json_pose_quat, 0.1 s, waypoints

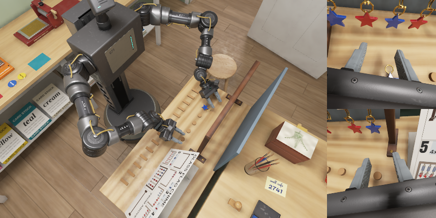R 634 -148 117, 77 23 -60, 28 -96 0, 42. L 678 176 79, 78 -18 -60, -23 -97 0, 54. Base. Camera 767 -461 1143, -28 35 -90, 80 59 -2
{"right": {"position": [0.634, -0.148, 0.117], "rotation": [0.065, -0.885, -0.128, -0.444], "gripper": 0.042}, "left": {"position": [0.678, 0.176, 0.079], "rotation": [0.051, 0.888, -0.105, 0.444], "gripper": 0.054}, "base": [0.000, 0.000, 0.000]}

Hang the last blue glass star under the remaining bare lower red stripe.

{"right": {"position": [0.561, -0.221, 0.155], "rotation": [0.015, -0.958, -0.049, -0.282]}, "left": {"position": [0.642, 0.149, 0.066], "rotation": [0.011, 0.962, -0.048, 0.268]}}
